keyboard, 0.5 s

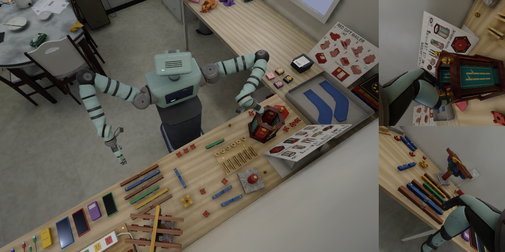R -453 1097 354, 0 100 0, 39 0 -92, 81, tips 13 -10 103, 18 89 104, 3 90 105. L 395 1050 619, 32 85 42, -82 3 57, 3, tips 13 -28 104, 13 -51 105, 5 -37 57. Base. Camera 2052, -4 90 44, 100 4 0

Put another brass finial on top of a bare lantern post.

L> f5 z4 thumb 0 8 2 index -1 -8 2
